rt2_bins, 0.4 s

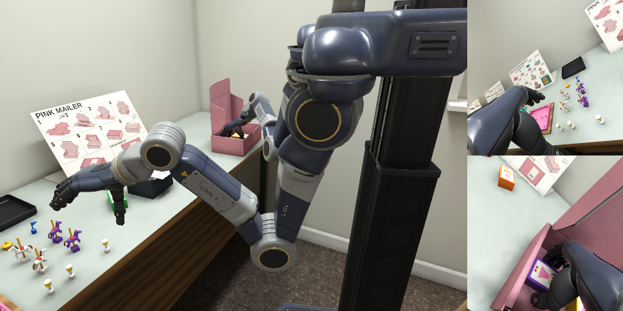R 368 -576 811, 0 0 -100, 97 -24 0, 61, tips 15 8 124, 21 85 126, 4 85 125, -12 86 121, -28 87 109. L 522 217 974, 34 0 -94, -94 0 -34, 96, tips 15 12 123, 21 -104 125, 4 -106 125, -13 -107 122, -28 -104 102. Base. Camera 144 687 1324, 16 -90 -41, -99 -17 -2

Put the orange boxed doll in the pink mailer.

0 112 130 189 128 120 130 81 128 127 128 128 129 128 128 130 128 128 130 128 128 130 128 128 128 128 128 128 128 0 128 128 128 128 128 128 128 128 128 128 128 128 128 128 128 128 128 128
